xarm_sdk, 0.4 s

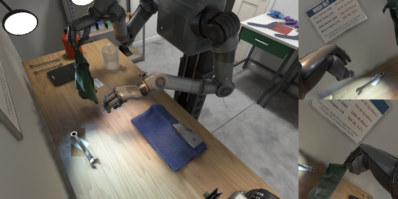R 543 -117 403, 33 2 -94, 94 5 33, 0, tips 17 51 119, 24 56 124, 6 57 126, -13 50 121. L 520 138 248, 61 -16 -78, -79 -1 -62, 30, tips 17 -24 124, 26 -70 125, 6 -70 124, -15 -70 121. Base. Camera 679 661 829, -39 -58 -71, -85 53 3
right.set_servo_cartesian([543.2, -116.9, 402.9, 160.7, -0.2, 93.3])
right.set_gripper_position(0)
right.move_thumb(16.8, 51.0, 119.0)
right.move_index(24.3, 55.8, 124.5)
right.move_middle(5.6, 57.2, 125.6)
right.move_ring(-12.9, 50.3, 121.4)
left.set_servo_cartesian([519.9, 138.4, 248.1, -141.7, -7.4, -95.1])
left.set_gripper_position(263)
left.move_thumb(16.7, -23.6, 123.8)
left.move_index(25.6, -70.0, 124.8)
left.move_middle(5.6, -69.6, 124.4)
left.move_ring(-14.7, -70.4, 121.0)
base.move(0.0, 0.0, 0.0)

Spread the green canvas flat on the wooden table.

right.set_servo_cartesian([543.2, -116.9, 403.0, 160.7, -0.2, 93.3])
right.move_thumb(22.0, 72.9, 105.6)
right.move_index(22.3, 36.4, 115.4)
right.move_middle(5.6, 45.7, 119.1)
right.move_ring(-12.9, 50.2, 121.4)
left.set_servo_cartesian([519.8, 138.5, 248.1, -141.7, -7.4, -95.1])
left.set_gripper_position(267)
left.move_thumb(16.8, -23.3, 123.9)
left.move_index(25.2, -70.2, 124.8)
left.move_middle(5.6, -69.8, 124.5)
left.move_ring(-15.0, -70.5, 121.0)
